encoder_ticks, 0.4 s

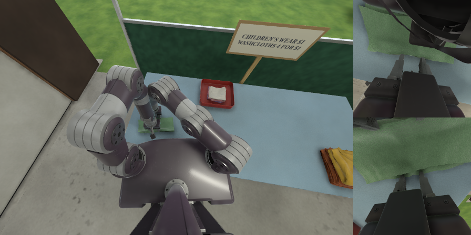R joints -44 81 -15 88 -3 24 -133, 399 136 14, 3 0 -100, 0 100 0, 37. L joints -13 16 67 100 2 -4 11, 282 137 54, 1 0 -100, -1 -100 0, 42. Torso joints 746. Base. Camera 0 -2 841, 42 -1 -91, -3 -100 0
1544,2972,1879,3049,2013,2323,535,37,1898,2226,2811,3189,2068,2005,2171,42,746,0,0,2048

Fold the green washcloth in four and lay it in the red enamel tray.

1543,2979,1883,3049,2011,2314,537,32,1898,2225,2810,3190,2068,2007,2172,42,746,0,0,2048
